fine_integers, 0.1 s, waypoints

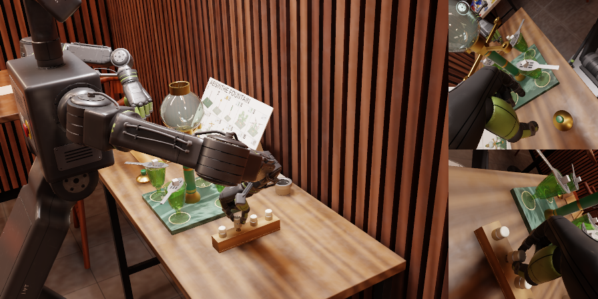R 386 -215 74, 18 10 -98, -49 87 0, 5, tips 15 32 124, 16 60 125, 6 44 64, -10 41 57, -22 41 51. L 298 277 214, 0 0 -100, 0 100 0, 30, tips 15 -16 125, 15 -78 126, 7 -44 74, -10 -40 66, -21 -39 60. Base. Camera -186 -1270 858, 42 80 -43, 87 -49 -7
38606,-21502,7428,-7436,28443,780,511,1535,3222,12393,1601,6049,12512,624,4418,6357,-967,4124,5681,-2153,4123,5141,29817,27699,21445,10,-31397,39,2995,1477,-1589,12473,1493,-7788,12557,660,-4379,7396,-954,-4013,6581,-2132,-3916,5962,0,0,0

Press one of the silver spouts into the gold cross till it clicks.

35204,-15647,16467,-11905,27033,1271,0,1830,5916,11300,2009,3439,11310,621,4496,6326,-1014,4362,5556,-2115,4110,5134,29815,27704,21439,6,-31379,-20,2999,1487,-1566,12473,1496,-7794,12555,660,-4380,7406,-958,-4009,6543,-2073,-3914,5889,4,-9,2
